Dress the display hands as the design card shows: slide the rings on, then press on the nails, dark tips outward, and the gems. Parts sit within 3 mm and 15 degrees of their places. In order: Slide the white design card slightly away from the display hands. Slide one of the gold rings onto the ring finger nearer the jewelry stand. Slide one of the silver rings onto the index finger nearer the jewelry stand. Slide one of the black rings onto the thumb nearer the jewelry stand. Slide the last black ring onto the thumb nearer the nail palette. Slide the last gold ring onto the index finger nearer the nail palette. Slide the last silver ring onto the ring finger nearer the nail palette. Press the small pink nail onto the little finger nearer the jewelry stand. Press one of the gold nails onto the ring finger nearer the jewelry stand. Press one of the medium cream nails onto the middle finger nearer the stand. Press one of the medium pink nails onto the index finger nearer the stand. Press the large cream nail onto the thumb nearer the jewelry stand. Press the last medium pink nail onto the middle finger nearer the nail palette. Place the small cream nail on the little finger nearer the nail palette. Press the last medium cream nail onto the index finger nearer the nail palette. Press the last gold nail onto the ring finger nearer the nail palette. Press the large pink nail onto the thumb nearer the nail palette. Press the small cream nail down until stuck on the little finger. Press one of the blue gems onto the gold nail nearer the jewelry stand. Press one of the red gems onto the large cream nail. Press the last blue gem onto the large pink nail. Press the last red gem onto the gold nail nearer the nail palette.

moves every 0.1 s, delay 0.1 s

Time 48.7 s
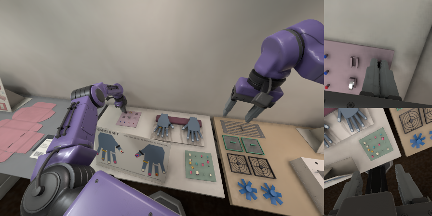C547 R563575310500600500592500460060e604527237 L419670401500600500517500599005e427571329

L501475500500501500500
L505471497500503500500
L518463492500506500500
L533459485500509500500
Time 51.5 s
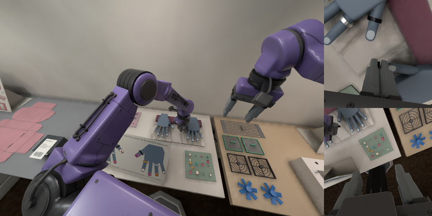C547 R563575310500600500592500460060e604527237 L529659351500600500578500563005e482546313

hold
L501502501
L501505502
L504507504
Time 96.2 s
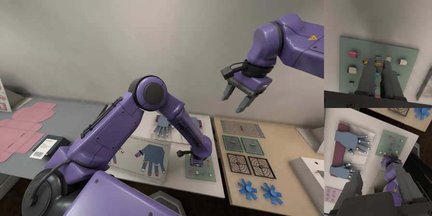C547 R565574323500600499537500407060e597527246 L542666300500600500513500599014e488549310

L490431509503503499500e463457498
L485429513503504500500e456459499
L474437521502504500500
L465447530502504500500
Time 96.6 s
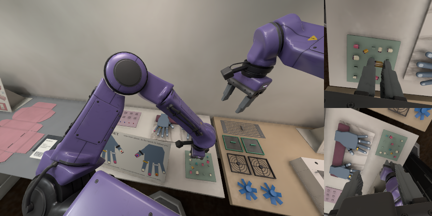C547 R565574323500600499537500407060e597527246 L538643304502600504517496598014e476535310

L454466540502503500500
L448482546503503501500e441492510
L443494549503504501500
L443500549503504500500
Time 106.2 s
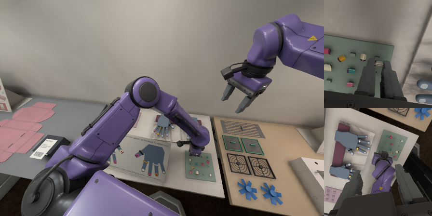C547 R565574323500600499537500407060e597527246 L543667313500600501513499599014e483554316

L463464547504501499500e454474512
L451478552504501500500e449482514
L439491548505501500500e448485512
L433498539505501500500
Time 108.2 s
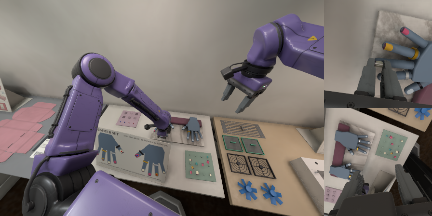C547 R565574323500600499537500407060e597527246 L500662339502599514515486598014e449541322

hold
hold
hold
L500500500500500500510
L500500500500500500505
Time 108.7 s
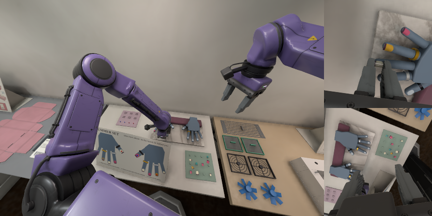C547 R565574323500600499537500407060e597527246 L500663339502599514515486598014e450541322

L500500500
L500497500
L500493500
L498493499496500500500
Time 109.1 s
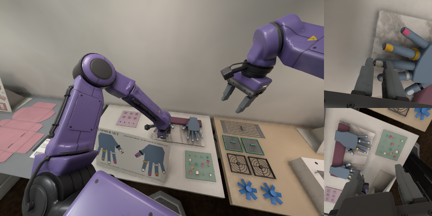C547 R565574323500600499537500407060e597527246 L500663339502599514515486598019e450541322

L496495498492500501500
L495499498489500502500
L497501499489500502480
L499502500492500501500
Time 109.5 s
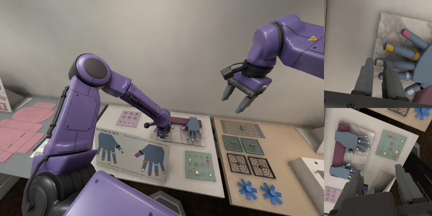C547 R565574323500600500537500407060e597527246 L499661339501600507515493599019e445542323

L500503500
L501503500
L500504499
L500505499
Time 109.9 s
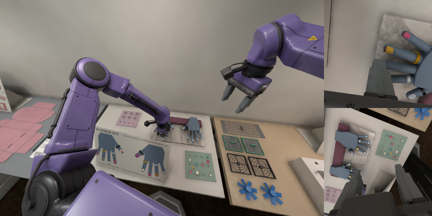C547 R565574323500600499537500407060e597527246 L499662338500600500515500599000e443545325

L500507500
L500506500
hold
hold
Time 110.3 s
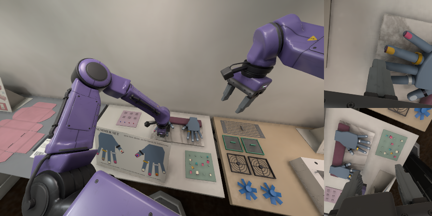C547 R565574323500600500537500407060e597527247 L499662339500600500515500599000e444546325

L500506500
hold
hold
hold
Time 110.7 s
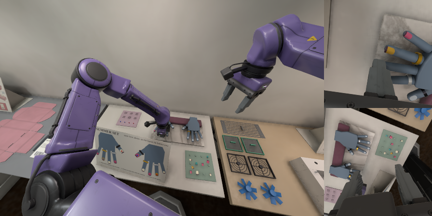C547 R565574323500600500537500407060e597527247 L499662339500600500515500599000e444546325

hold
hold
hold
L500500500
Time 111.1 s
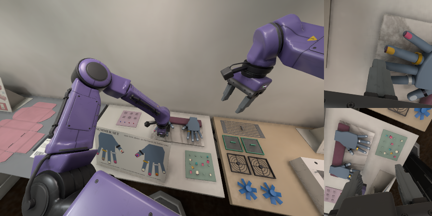C547 R565574323500600500537500407060e597527247 L499662339500600500515500599000e444546325

L501493500e495499499
L507487500
L517482500
L536483499
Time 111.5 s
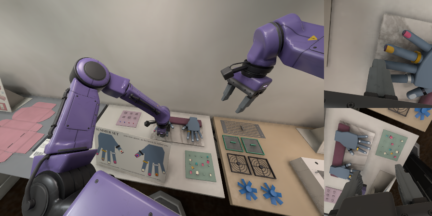C547 R565574323500600499537499407060e597527246 L499660338500600500515500599000e443545324

L554486498500500500525
L567491495e550510499
L571496491500499500500e553514497
L569498482e552514493
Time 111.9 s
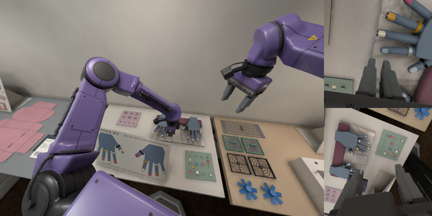C547 R565574323500600500537500407060e597527246 L515655338500600500515500599025e454545324

L564499472
L552499458500499499500
L539500446
L523501436
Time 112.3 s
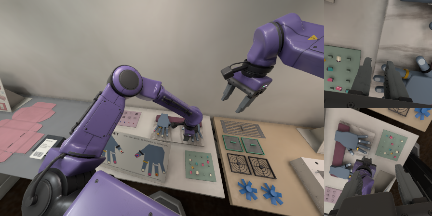C547 R565574323500600499537499407060e597527246 L537655329500600500514500599025e472549320

L511503431e525485478
L499508430500499500500e523486477
L493515433e523490477
L491524442e525498479
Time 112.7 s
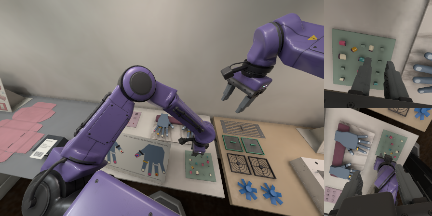C547 R565574323500600499537499407060e597527246 L543656307500600500513500599025e481544313

L492531454e522512489
L495531472e514521501
L497525486e506523508
L499514496e501516508
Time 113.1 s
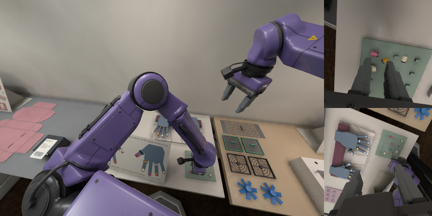C547 R565574323500600500537500407060e597527246 L541665290500600500513500599025e489546308

L499506499500499500500
hold
hold
hold
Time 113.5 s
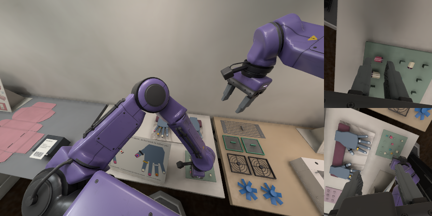C547 R565574323500600499537499407060e597527246 L540669288500600500512500599025e490550309

L500503501
L500507502500499499500
L500511501e502510503
L501512500e501513505
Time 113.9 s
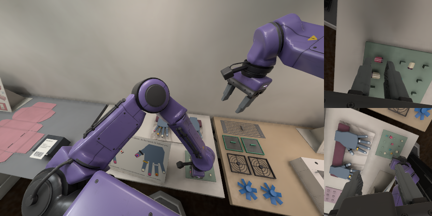C547 R565574323500600499537500407060e597527246 L540670288500600500512500599025e490551309

L500510500e499514507
L500507500e498511506
L500504501e498506504
L500502500
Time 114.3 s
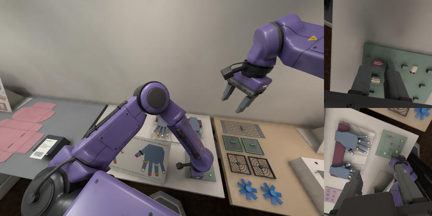C547 R565574323500600499537500407060e597527246 L540673289500600500511500599025e490555311

hold
hold
L500500500500500500486
hold
hold
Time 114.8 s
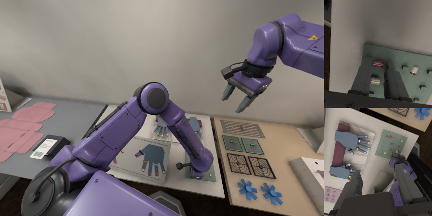C547 R565574323500600500537500407060e597527246 L541674289500600500511500599020e490556312

hold
hold
L500500500500500500496
L500500500500500500505
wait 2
L500494500
L500489500500501500500
L500483500500506500500
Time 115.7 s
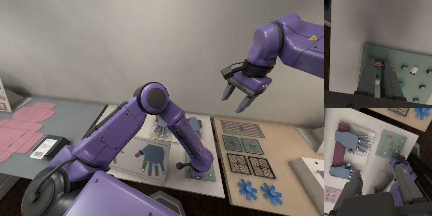C547 R565574323500600499537500407060e597527246 L541674289500600500511500599014e490556312

L499481501499514501500
L498474507499527501500
L496467514498540501500e470499521
L494466524498549501500e463502525
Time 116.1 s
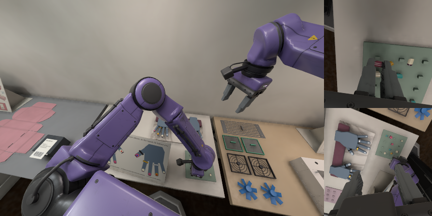C547 R565574323500600500537500407060e597527246 L540667289500600499525501597014e486552313

L491471531498552502500e462508525
L489480538498552502500e465512522
L487487541498552502500e467516520
L485493543499552502500e470517517
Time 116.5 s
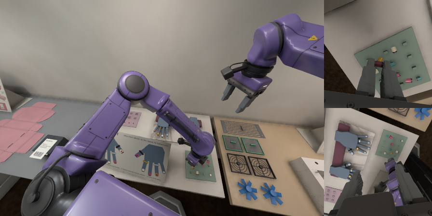C547 R565574323500600499537500407060e597527246 L538656299498600498575503566014e473554322

L483497542500552502500e471518515
L479500542500552503500e473516512
L477500540500553503500e471516511
L474501539501553503500e470513509
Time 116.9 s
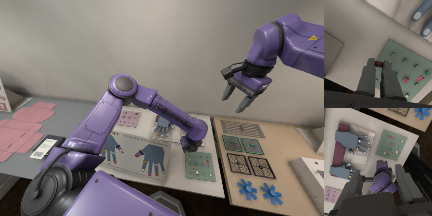C547 R565574323500600500537500407060e597527246 L532655313494600499599506510014e463560327

L473500536501553502500e466512508
L470500534501552502500e465510506
L468500532501552502500e460512505
L465501531502552502500e457512503
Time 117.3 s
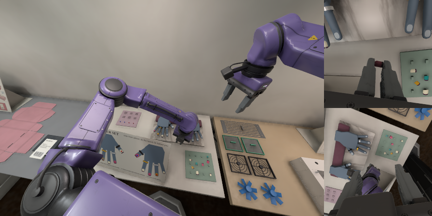C547 R565574323500600499537500407060e597527246 L523655326492600504586509450014e451564330

L465502529502552502500e455514501
L466505526503553501500
L470506522502551501500
L478507516502541500500
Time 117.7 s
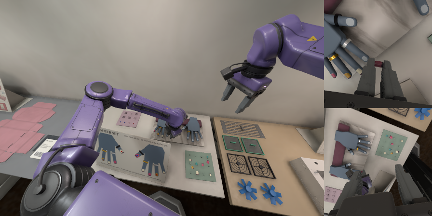C547 R565575323500600499537500407060e597527246 L511656337495599511540512409014e436570331

L486507510502528501500
L494505504501515500500
hold
hold
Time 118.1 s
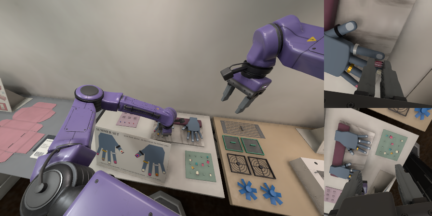C547 R565575323500600499537500407060e598527246 L505658341500599514502514401014e428572329

L501500500
hold
L501501500
L502504500
L504508499
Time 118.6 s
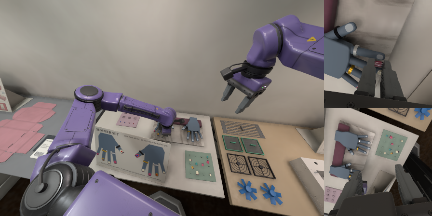C547 R565575323500600499537500407060e597527246 L505659341500599514500514401014e427572329

L504511499e506509502
Re498500499 L503511499
L501509500
L500506500
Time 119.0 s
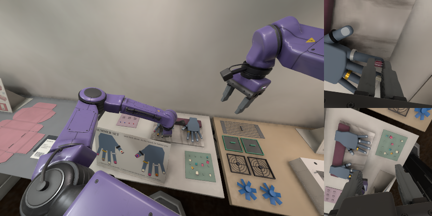C547 R565575323500600500537500407060e597527246 L506662341500599514500514401014e429575330

hold
hold
L500501500
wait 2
L500500500500500501510
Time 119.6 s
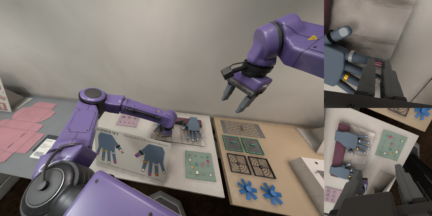C547 R565574323500600499537500407060e597527246 L506663341500599514500514401014e429576330

L500500500500500501505
hold
hold
L500500500
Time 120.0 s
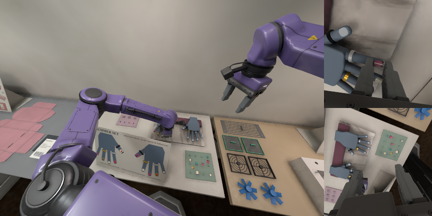C547 R565574323500600499537500407060e597527246 L506663341499599514500514401019e430575330

L500496500
L500493500499500500500
L502493499496500499500
L504496497492500500500
L504500497489500500500
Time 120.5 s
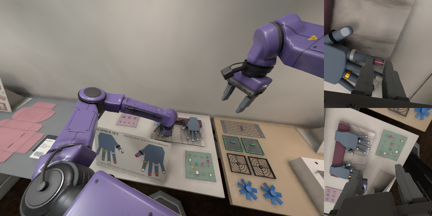C547 R565574323500600499537500407060e597527246 L507661341500599512500512401019e429575330

L502501498489500500481
L501502500492500500500
L500502500
L500503500
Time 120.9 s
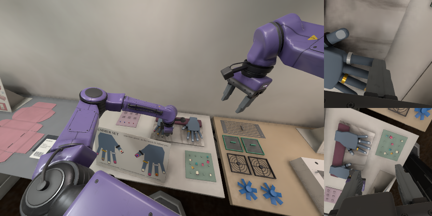C547 R565574323500600499537500407060e597526246 L507661340499600500500500400000e430575330

L500504500
L500506500
L500507500
hold
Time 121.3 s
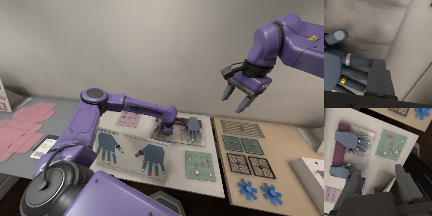C547 R565574323500600500537500407060e597527246 L508662341499600500500500400000e431576330

hold
hold
hold
hold
hold
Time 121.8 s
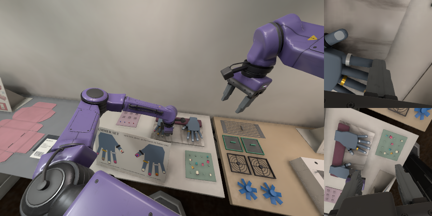C547 R565574323500600500537500407060e597527246 L508662341499600500500500400000e431576331

hold
hold
hold
L500500500
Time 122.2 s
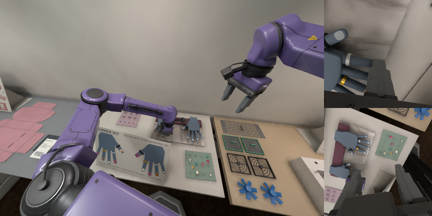C547 R565574323500600500537500407060e597527246 L508662341499600500500500400000e431576331

L500494499
L505487496
L512481492500501500500
L528482481500502500500
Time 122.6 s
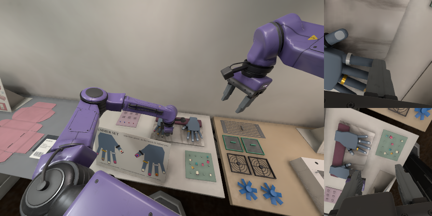C547 R565574323500600499537499407060e597526246 L508661340499600500500500400000e430575330

L542485470500503500528e537493504
L552491460500503500500e548496503
L554496456500503500500e552498500
L550499451500503500500e553499497
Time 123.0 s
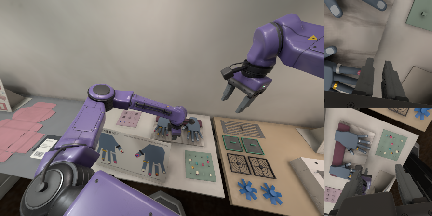C547 R565574323500600500537500407060e597527246 L520655332499600500498500400028e441572331

L545499448500503499500e551499494
L539499444500503499500e547501492
L535502440500503499500e546500489
L530507438500503500500e545505487
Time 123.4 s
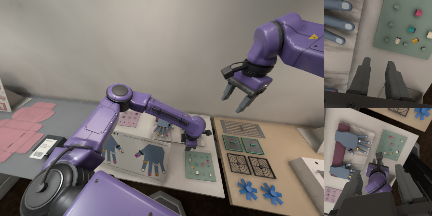C547 R565574323500600499537499407060e597526246 L536655314499600500494500400028e459571330

L525513439500503500500
L519524449500503500500
L513533461500503499500
L507533477
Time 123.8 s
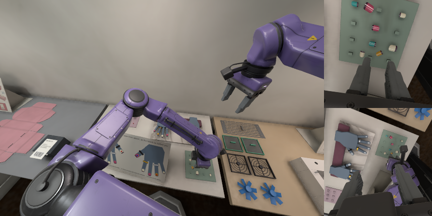C547 R565575323500600499537499407060e597527246 L545659294499600500490500400028e474574325

L503526489
L501514498
hold
hold
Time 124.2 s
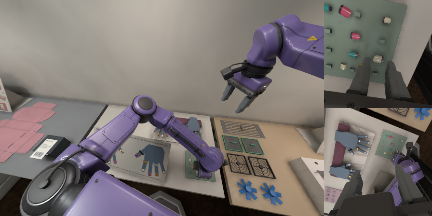C547 R565575323500600499537499407060e597527246 L548669288499600500489500401028e480579322

L500500500500501500500
Le498503501
hold
hold
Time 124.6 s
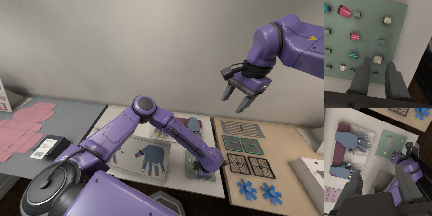C547 R565574323500600499537500407060e597527246 L548669288500600500488500401028e480579322

hold
L499503500500499500500
L498507500
L498510500
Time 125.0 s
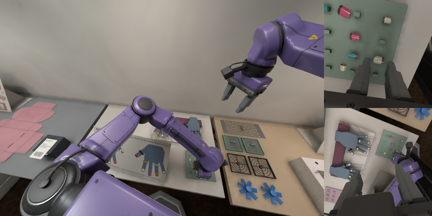C547 R565574323500600499537500407060e597526246 L548669288500600500488500401028e479580322

L499511500
L500509500500500499500
L500507500
L500504500
